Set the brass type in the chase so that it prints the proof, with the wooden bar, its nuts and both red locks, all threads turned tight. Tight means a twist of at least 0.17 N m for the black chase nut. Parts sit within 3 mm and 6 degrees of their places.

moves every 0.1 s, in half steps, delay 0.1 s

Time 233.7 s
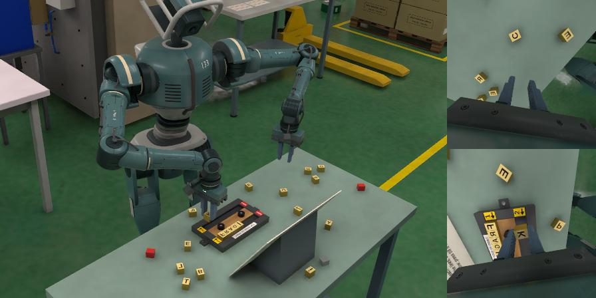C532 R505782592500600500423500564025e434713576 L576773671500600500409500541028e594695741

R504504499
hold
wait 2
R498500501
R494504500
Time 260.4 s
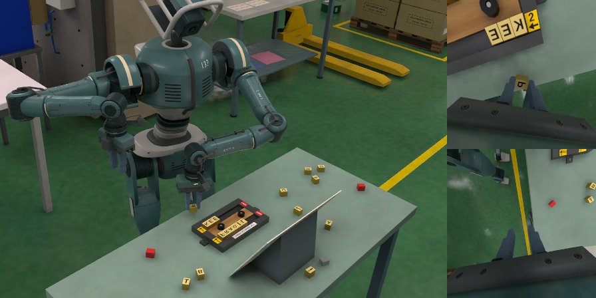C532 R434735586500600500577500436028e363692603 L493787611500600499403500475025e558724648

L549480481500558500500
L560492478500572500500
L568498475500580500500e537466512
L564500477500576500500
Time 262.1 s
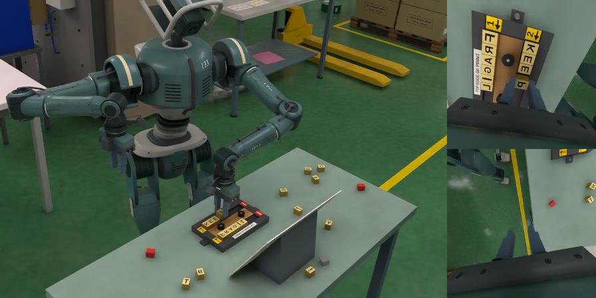C532 R435735586500600500577500436028e363692603 L517786603500600500427500569025e571715653

L498506499502502499500
L498508499
L498510499500500500500
L499510496
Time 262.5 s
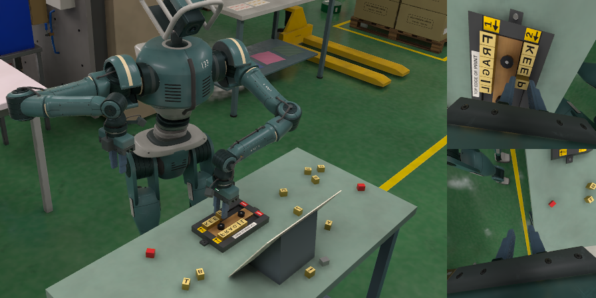C532 R435735586500600500577500436028e363692603 L516788602500600500428500569025e570716652

L499508496
L497508497
L497506497
L498506499
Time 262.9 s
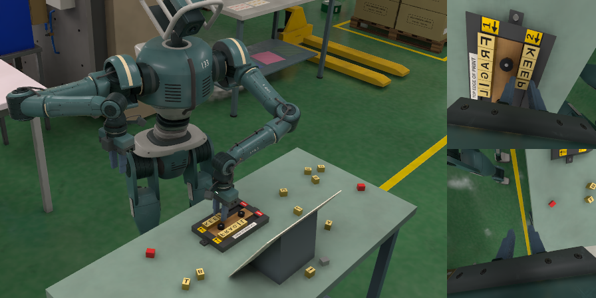C532 R435735586500600500577500436028e363692603 L516790601500600500428500569025e569717652

hold
L499502498
hold
hold
L500500500
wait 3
L500500500500500500510
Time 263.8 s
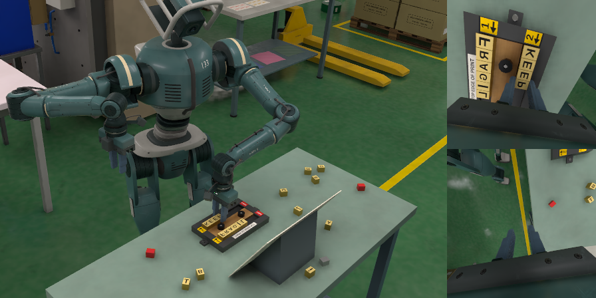C532 R435735586500600500577500436028e363692603 L516791601500600500428500569025e568717652

L500500500500500500503
L500494500500500500511
L500478500
L508468506500498500500
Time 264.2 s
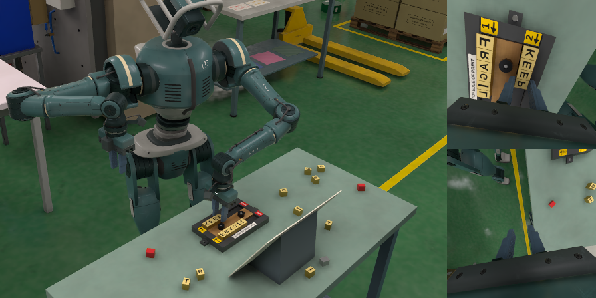C532 R434735586500600500577500436028e363692603 L516789601500600500428500569032e568717652

L524472524500494500500
L545484545500490500500
L570494565500484500500
L585500583500480500500
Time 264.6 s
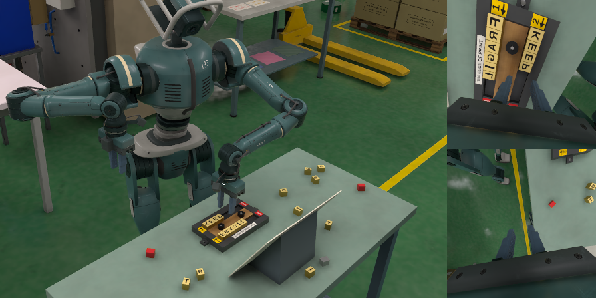C532 R434735586500600500577500436028e363692603 L523784608500600500424500565039e575714657

L590502592500480500500e574486601
L592502591500480500500e568476609
L594500591502478499500
L595500593502478499500
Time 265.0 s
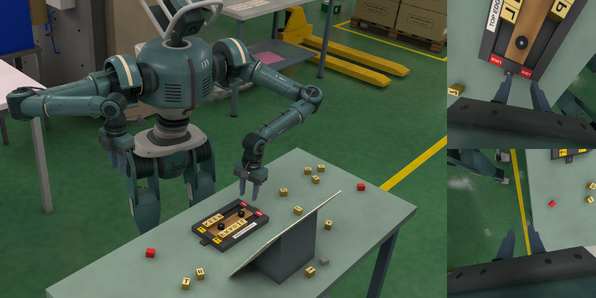C532 R435735586500600500577500436028e363692603 L543785628500600499415501552039e591711679

L593502593500478500500
L592502591500478500500
L595502593502480499500
L594502591502480499500
